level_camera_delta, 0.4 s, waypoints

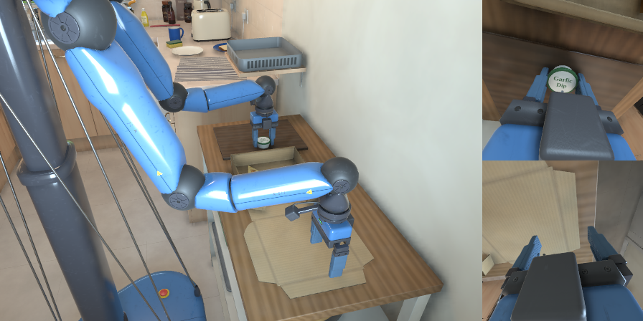R 188 636 576, 0 100 0, 23 0 -97, 94. L 77 687 1186, 0 100 0, -97 0 -22, 55. Base. Camera 717, -1 54 84, 100 1 0

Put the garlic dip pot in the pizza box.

L500478499500500500492 B500500500
